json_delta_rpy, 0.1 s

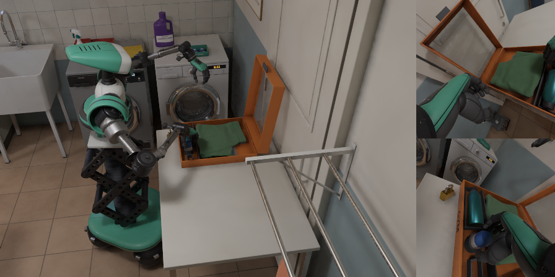R 412 -50 80, 2 2 -100, 46 89 3, 54, tips 15 12 125, 21 81 125, 4 81 126, -13 82 122, -28 84 109. L 515 261 303, 0 -1 -100, -84 54 -1, 31, tips 15 -24 124, 21 -70 125, 4 -70 125, -12 -70 121, -28 -72 109. Base. Camera 370 -1726 1418, 7 78 -62, 99 -10 -1

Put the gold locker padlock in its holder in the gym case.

{"right": {"position": {"x": -0.3, "y": -0.5, "z": 8.4}}, "left": {"grip": 0.32}}
